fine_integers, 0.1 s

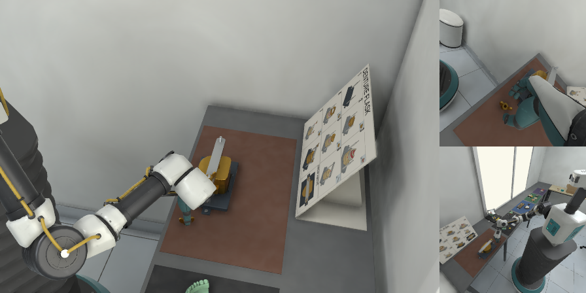R 384 -333 45, 0 0 -100, 60 80 0, 42, tips 15 18 125, 24 74 126, 6 76 126, -10 40 66, -21 39 59. Base. Camera -143 -955 999, 54 52 -66, 72 -69 4
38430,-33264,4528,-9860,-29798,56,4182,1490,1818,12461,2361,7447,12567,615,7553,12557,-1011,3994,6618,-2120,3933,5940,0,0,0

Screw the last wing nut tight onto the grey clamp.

38533,-33266,2750,-9894,-29862,17,3351,1490,2304,12460,2360,6971,12566,615,7073,12556,-1020,3993,6562,-2172,3937,5881,8,6,0
